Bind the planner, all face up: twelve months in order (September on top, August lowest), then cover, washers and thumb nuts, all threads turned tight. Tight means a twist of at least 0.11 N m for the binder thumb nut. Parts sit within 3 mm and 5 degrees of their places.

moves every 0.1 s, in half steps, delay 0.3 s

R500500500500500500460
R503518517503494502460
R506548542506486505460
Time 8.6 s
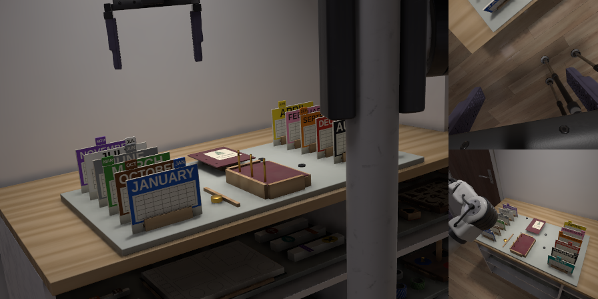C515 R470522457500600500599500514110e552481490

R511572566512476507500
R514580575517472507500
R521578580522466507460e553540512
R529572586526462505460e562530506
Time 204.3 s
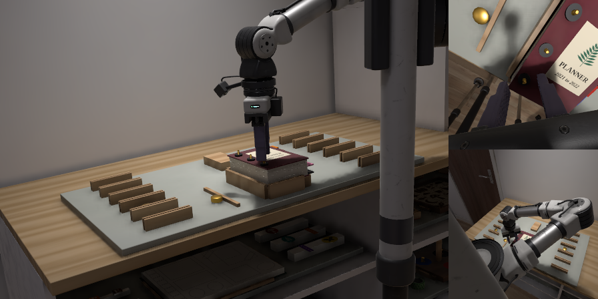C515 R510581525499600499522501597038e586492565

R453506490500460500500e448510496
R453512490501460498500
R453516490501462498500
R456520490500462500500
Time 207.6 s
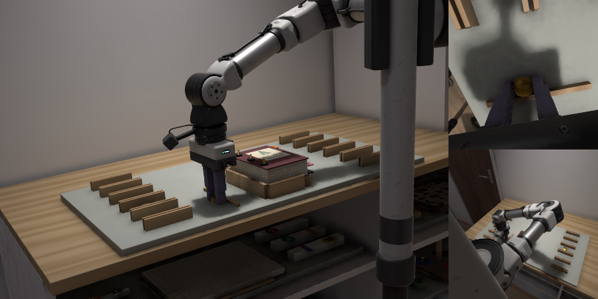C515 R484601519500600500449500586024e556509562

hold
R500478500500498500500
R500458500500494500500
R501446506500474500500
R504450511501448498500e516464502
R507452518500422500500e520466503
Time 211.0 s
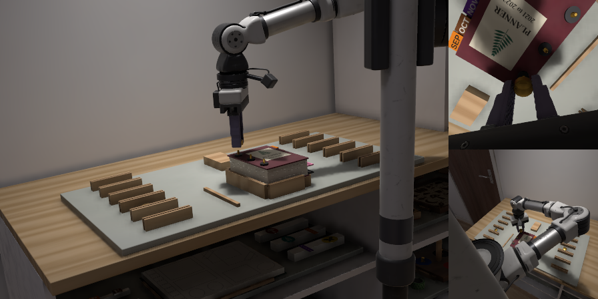C515 R498580547499600500480500402024e585503567

R500510500
hold
hold
R500504500499546502500
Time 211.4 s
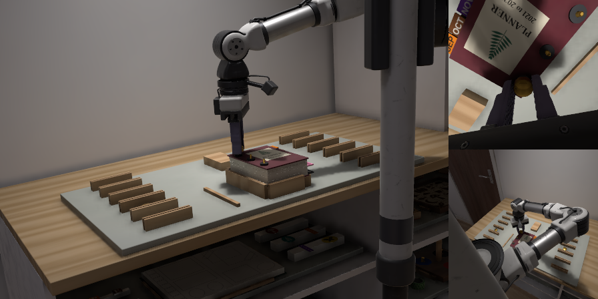C515 R498583547499600500480500402024e584504567

R500504500499592502500e500498500
R500504500499618502500
R502504501500620500500e498492499
R502504501497620500500
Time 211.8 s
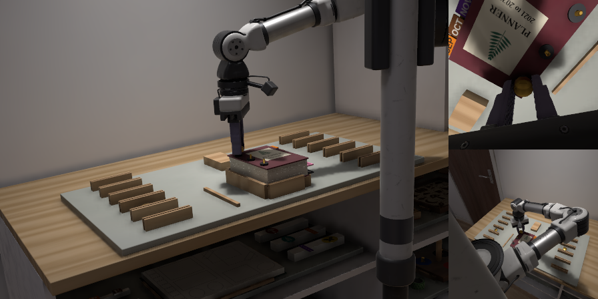C515 R498583547499600500471500404024e584505567

R502504501497620500500e500496500
R502504501497622500500
R503504502500622500500e498490499
R504504501500622500500
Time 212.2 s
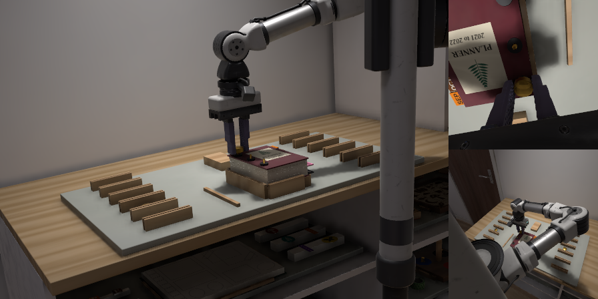C515 R498583547499600501410499456024e584504567

R504504501500620500500e500494500
R504504501498620499500e500496500
R504504501497622500500
R504504501497622500500e500494500
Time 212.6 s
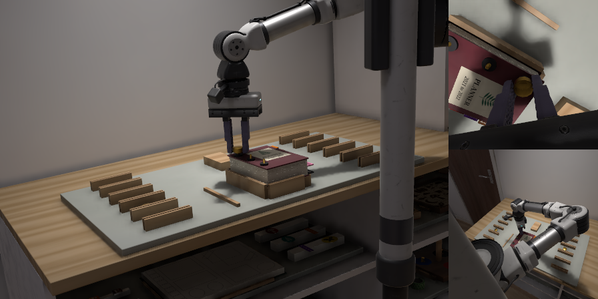C515 R498583547498600500407498537024e584502566

R506504499498622499500
R506504499498620499500e496490499
R506502499498620499500
R504502498498620499500e494490498
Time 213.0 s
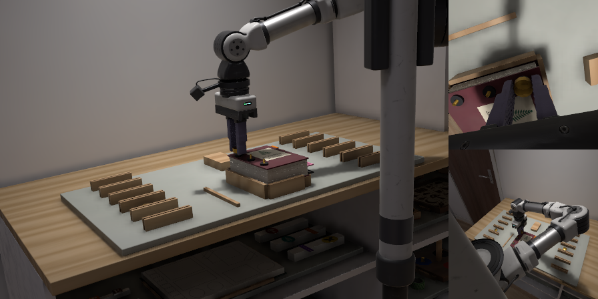C515 R498583547498600500465499594024e584502566

R504502498496622499500
R504502498497622500500e498490499
R504502498497622500500
R504502498497620500500e497488498
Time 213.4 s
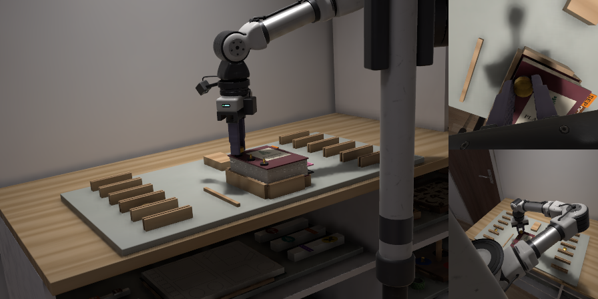C515 R498584547498600501546500589024e583500566

R502502497497620500500
R502502497497620500500e497488498
R502502497497618500500
R501502498497600500500e497490498
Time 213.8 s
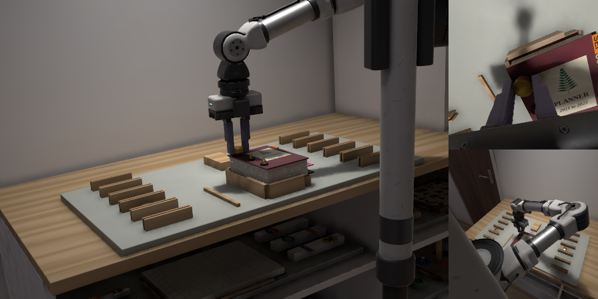C515 R498584547498600501597501526024e583498566

R501502498498576499510
R501502498500544500507
R501502498500518500500
hold
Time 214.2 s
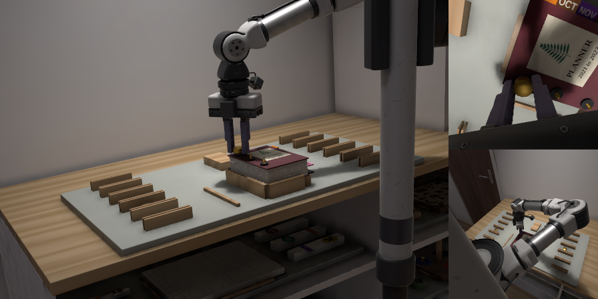C515 R498584547499600500587501450024e582496565

hold
hold
R500500500500492500500
R500500500500454500500e502502501
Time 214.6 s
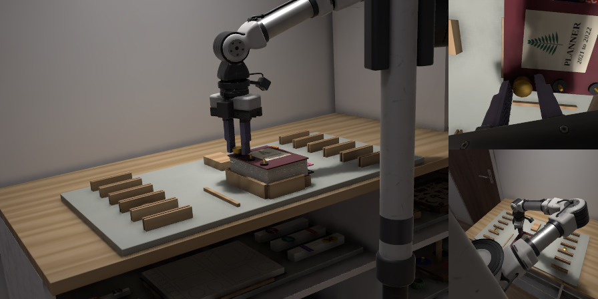C515 R498584547499600500575501434031e582496565

R500500500500412500500
R500500500500386500500e503510502
R500500500500380500500
R500500500501380498500e503510502
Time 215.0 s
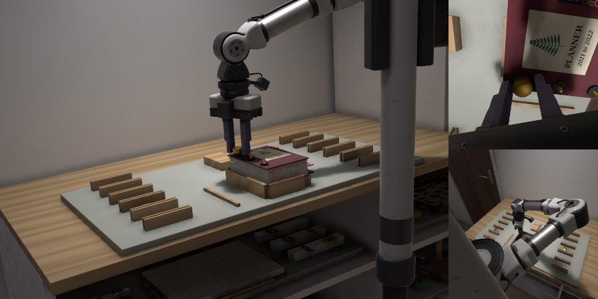C515 R498584547499600500582501443031e582496565

R500500500503380500500e502508501
R500500500503380500500
R500500500500380500500e503506502
R500500500500382500500
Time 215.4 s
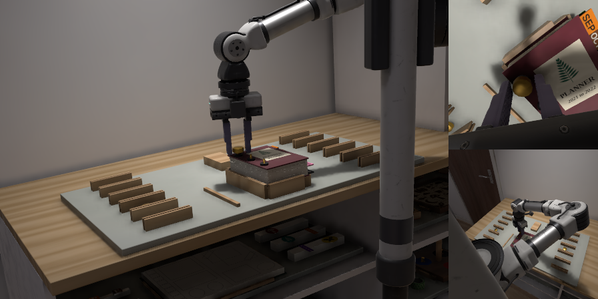C515 R498584547499600500598501520031e583499566

R500500500501382498500e502506501
R501500498501380498500e502506501
R500500500501380498500
R500500500500380500500e502506501
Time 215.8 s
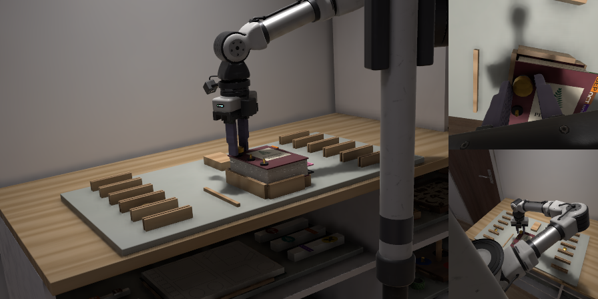C515 R498584547498600500551501586031e584500566

R500500500500380500500
R500500500502380501500e502504501
R500500500503382500500
R500500500503382500500e500500500
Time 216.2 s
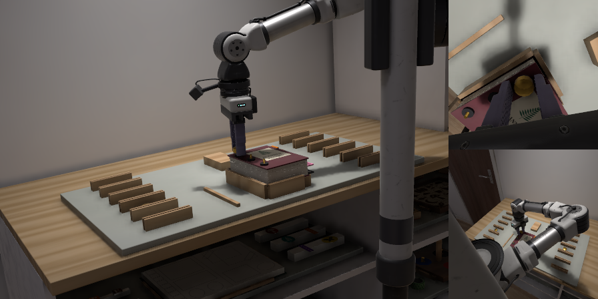C515 R498584547499600500470500595031e584502566

R500500500501380498500
R500500500501380498500e502504501
R500502500500380500500
R500500500500380500500e502502501
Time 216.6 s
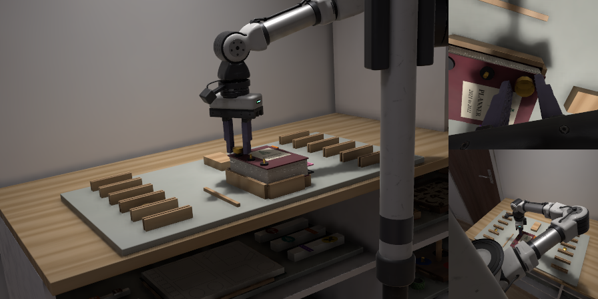C515 R498584547499600500409498542031e584503567

R500500500500382500500
R500500500503382500500e500500500
R500500500503384500500
R500500500500400500500e500500500
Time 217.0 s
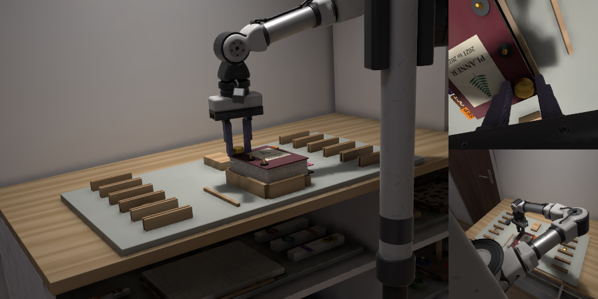C515 R498584547499600500408499461031e584504567

R500500500500424500500
R499500502500458500500
R500500500500484500500
hold
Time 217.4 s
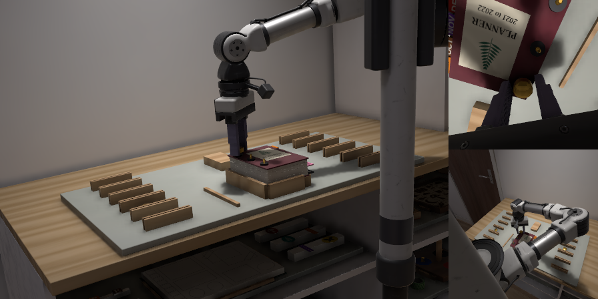C515 R498584547499600500463500407031e584505567

R500500500500500500469
R500500500
hold
hold
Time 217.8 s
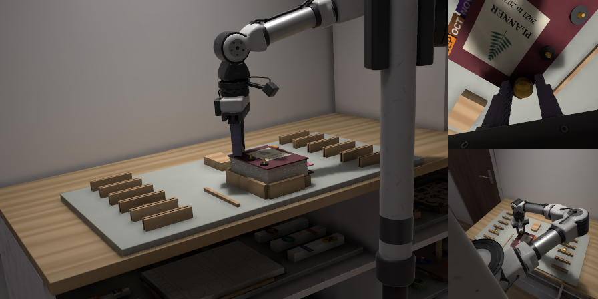C515 R498584547499600500481500402031e585505567

hold
hold
hold
hold
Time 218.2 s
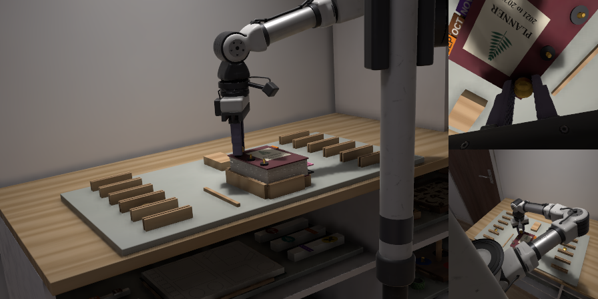C515 R498584547499600500481500402024e585505567

R500500500500546500500e500496500
R500500500500594500500
R500500500499618502500e498494499
R500500500499618502500
R500500500499620502500e498494499
R502500501497620500500
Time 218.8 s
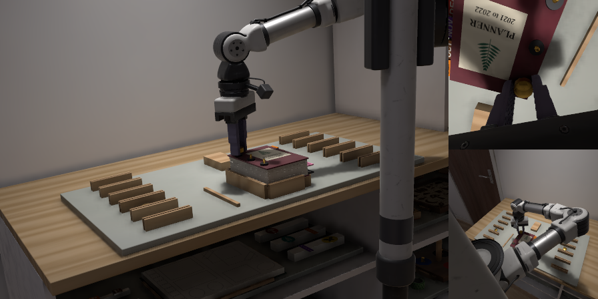C515 R498584547499600501443500418024e584505567

R502500501497620500500e500494500
R502500501497620500500
R502500501500620500500e498490499
R502500501500620500500
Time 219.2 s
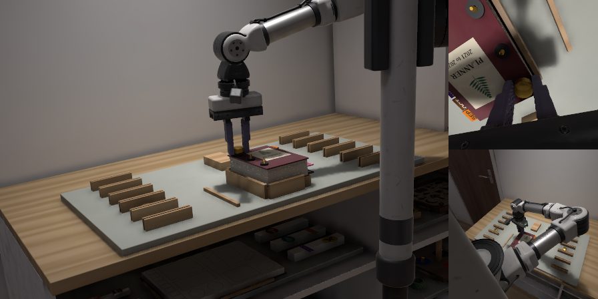C515 R498584547499600500401499486024e584504567

R503500500500620500500e498490499
R503500500500620500500
R503500500498618499500e498490499
R503500500497618500500
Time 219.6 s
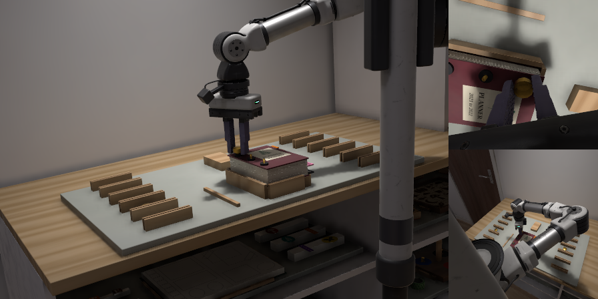C515 R498584547499600500423499564024e584503567

R503500500499620502500e501488498
R504500498498620499500
R504500498498620499500e498488499
R504500498498620499500
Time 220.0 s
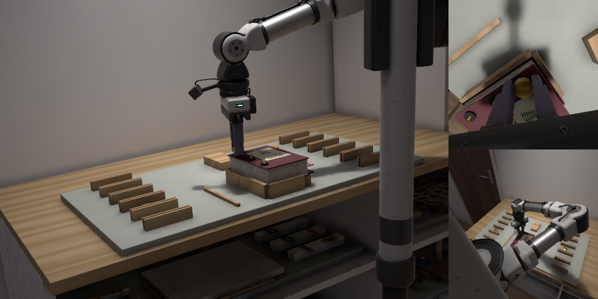C515 R498584547498600500496500600024e584502566

R504500498497620500500e501490498
R504500498497620500500
R504500498497618500500e498488499
R502500497497618500500
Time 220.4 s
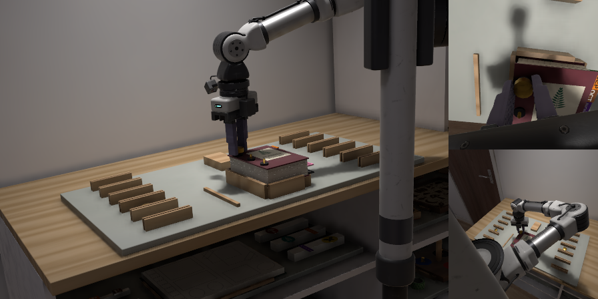C515 R498584547499600501571500570024e583500566

R502500497497620500500e497486498
R502498497499616502500
R502498497500598500500
R501498498500576500510e498492499
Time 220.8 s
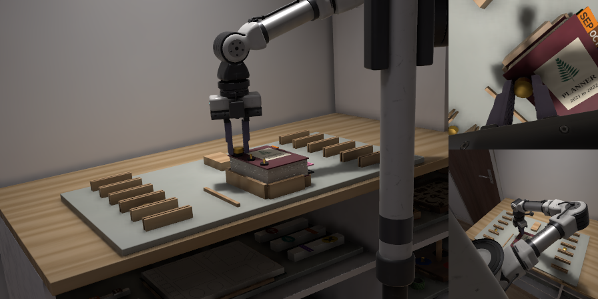C515 R498584547499600500600501494024e583498566

R501500498500544500507
hold
hold
hold
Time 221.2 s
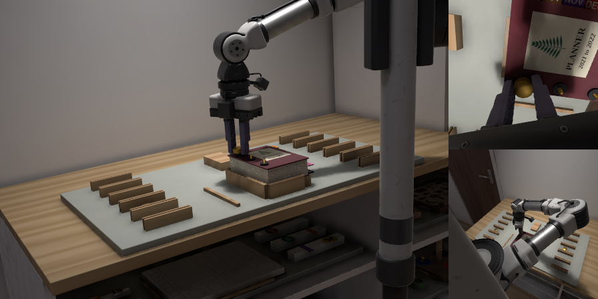C515 R498584547499600501577501436024e582496565

hold
R500500500500492500500
R500500500500454500500
R500500500500412500500e503508502
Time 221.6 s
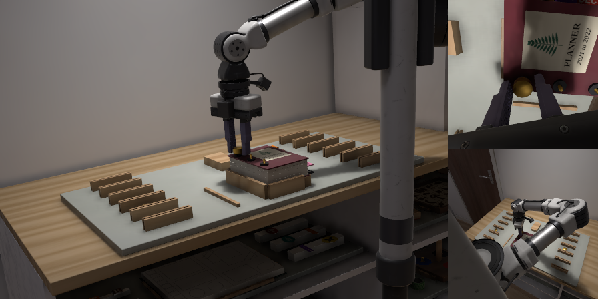C515 R498584547499600501575501434031e582496565

R500500500500386500500
R500500500500380500500e502508501
R500500500501380498500
R500500500501380498500e502504501
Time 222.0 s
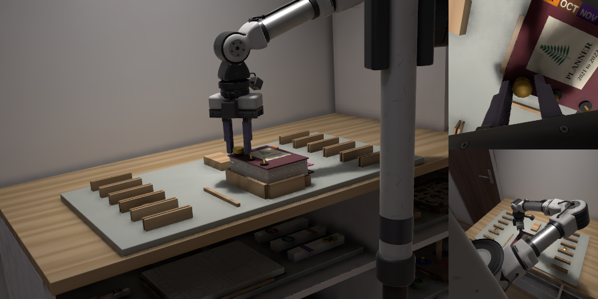C515 R498584547499600500595502469031e583497566

R498500499500380500500
R500500500500380500500e502508501
R500500500501382498500
R500500500503382500500e502506501
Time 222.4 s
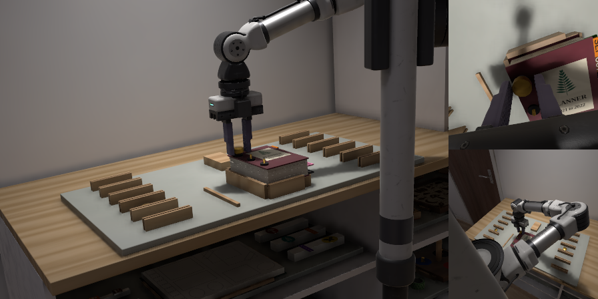C515 R499584547499600500587501550031e583499566

R498500499500380500500
R500500500500380500500e502504501
R500500500501380498500
R500500500503380500500e500500500
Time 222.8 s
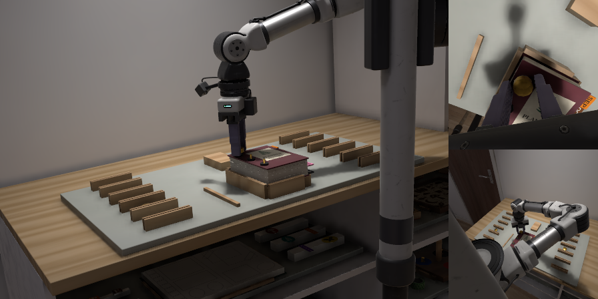C515 R498584547499600500522500598031e584501566

R500500500502380501500
R500500500500382500500e502504501
R500500500501382498500
R500500500501380498500e502504501
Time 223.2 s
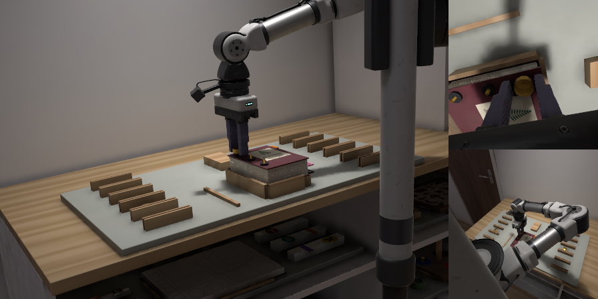C515 R498584547499600500442499581031e584502566

R500500500500380500500e502504501
R500500500500380500500
R500500500502380501500e502502501
R500500500502380501500
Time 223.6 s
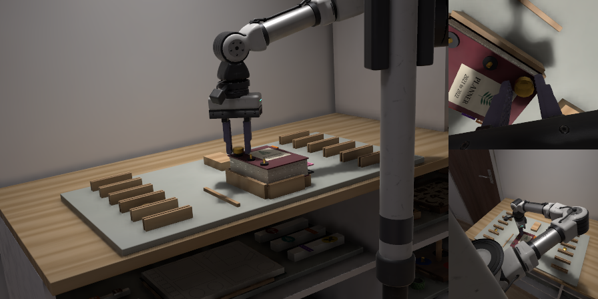C515 R498584547499600500401499512031e584504567

R500500500503382500500e500500500
R500500500501384498500
R500500500501402498500e502500501
R500500500500424500500
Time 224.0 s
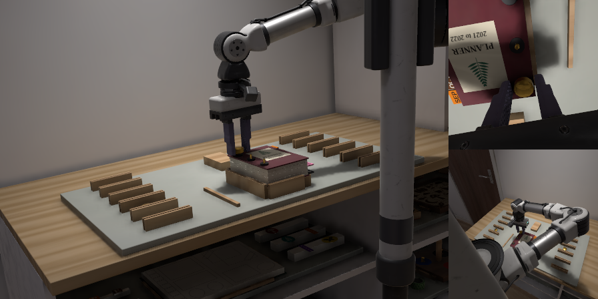C515 R498584547498600500425499434031e585504567

R500500500500458500500
R500500500500484500500
hold
R500500500500500500469
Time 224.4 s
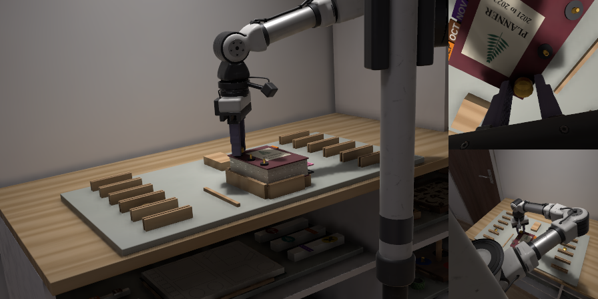C515 R498584547499600500478500402031e584505567

hold
hold
hold
hold
hold
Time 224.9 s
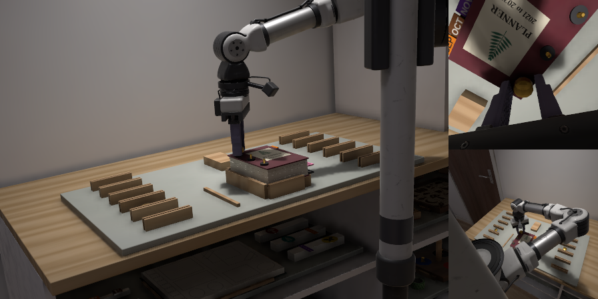C515 R498584547499600500481500402029e584505567

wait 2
R500500500500546500500e500496500
R500500500499592502500e500494500
R500500500499618502500
R500500500499620502500e500496500
